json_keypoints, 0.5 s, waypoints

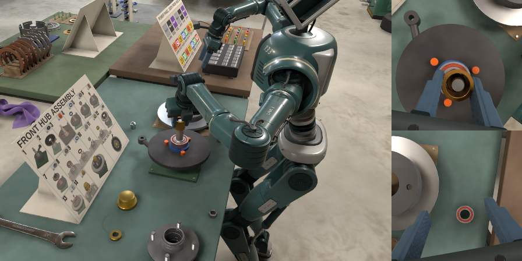R 393 -246 195, 31 11 -94, 35 -94 0, 70. L 365 228 179, 21 -35 -91, -87 -50 0, 33. Base. Camera 126 1195 845, 15 -81 -57, -97 -23 6
{"right": {"points": [355.5, -259.6, 308.0, 377.5, -203.8, 194.7, 408.7, -288.1, 194.9]}, "left": {"points": [340.3, 270.5, 288.2, 341.9, 214.9, 178.6, 388.2, 241.3, 178.8]}, "base": [0.0, 0.0, 0.000]}

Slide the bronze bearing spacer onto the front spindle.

{"right": {"points": [354.9, -260.2, 308.2, 377.0, -204.4, 195.0, 408.1, -288.7, 195.2]}, "left": {"points": [340.8, 271.7, 259.8, 346.6, 217.6, 150.8, 383.5, 238.7, 150.5]}, "base": [-0.6, 0.0, 0.000]}
